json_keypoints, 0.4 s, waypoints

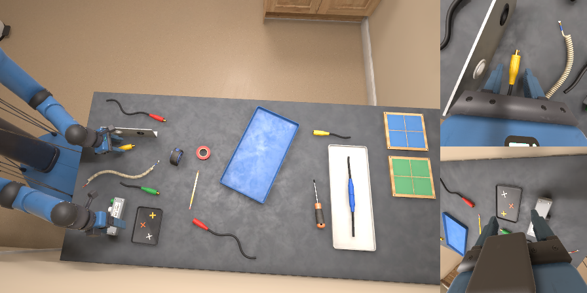R 681 -202 159, 39 -1 -92, -82 -46 -34, 72. L 527 114 46, 37 22 -90, 52 -86 0, 44. Base. Camera 1072 -122 1297, -10 28 -95, 95 31 -1
{"right": {"points": [634.2, -200.2, 269.1, 718.6, -180.8, 174.1, 642.8, -222.7, 142.9]}, "left": {"points": [482.3, 87.3, 154.4, 543.8, 86.8, 46.5, 510.7, 141.6, 46.4]}, "base": [0.0, 0.0, 0.000]}

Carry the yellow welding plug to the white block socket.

{"right": {"points": [634.6, -200.3, 268.9, 718.9, -181.0, 173.8, 643.1, -222.9, 142.7]}, "left": {"points": [489.0, 89.3, 128.6, 550.3, 89.2, 20.5, 517.1, 143.8, 20.5]}}
